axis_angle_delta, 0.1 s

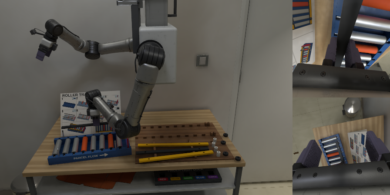R 635 -90 539, 50 0 -87, 0 -100 0, 94. L 367 -25 133, 0 0 -100, -12 99 0, 21. Base. Camera 95 1270 810, -2 -93 -37, -100 4 -3

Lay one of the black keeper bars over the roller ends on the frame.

right position: 0.0 0.0 0.0
left position: 4.0 -0.5 0.0; rotation: -0.23 -0.67 0.71 0.7; gripper: 1.4
base: 0.0 0.0 0.0
